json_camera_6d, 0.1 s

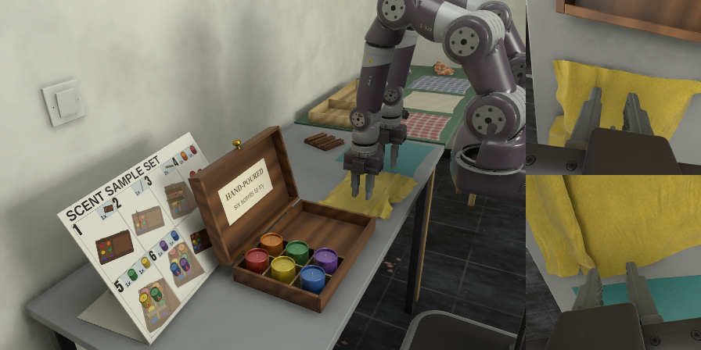R 388 -41 1356, 7 90 43, -83 -19 52, 29. L 273 49 1191, 6 89 45, -85 -18 49, 28. Base. Camera 650, -6 -89 -45
{"right": {"position": [0.388, -0.041, 1.356], "rotation": [-0.548, 0.397, -0.736, -0.833, -0.188, 0.520], "gripper": 0.029}, "left": {"position": [0.273, 0.049, 1.191], "rotation": [-0.515, 0.412, -0.751, -0.855, -0.181, 0.487], "gripper": 0.028}, "base": [0.000, 0.000, 0.000]}

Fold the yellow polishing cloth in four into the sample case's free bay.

{"right": {"position": [0.398, -0.016, 1.367], "rotation": [-0.570, 0.392, -0.722, -0.819, -0.198, 0.539], "gripper": 0.029}, "left": {"position": [0.279, 0.075, 1.201], "rotation": [-0.515, 0.412, -0.752, -0.854, -0.169, 0.493], "gripper": 0.028}, "base": [0.000, 0.000, 0.000]}
